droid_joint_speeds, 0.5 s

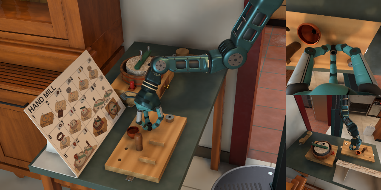R joints -5 18 75 28 -64 135, 534 86 849, 0 1 -100, -72 -70 0, 17, tips 0 -16 153, 14 8 153, -16 9 153. Torso joints 775. Base. Camera 504 1232 1785, 3 -82 -57, -100 0 -6

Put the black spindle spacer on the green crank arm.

[0.00, 0.00, 0.02, 0.00, -0.01, 0.01, 1.00, 0.000, 0.027, -0.017, -0.037, -0.021, -0.027, 0.037, -0.022, -0.025, 0.000, 0.000, 0.000, 0.000]
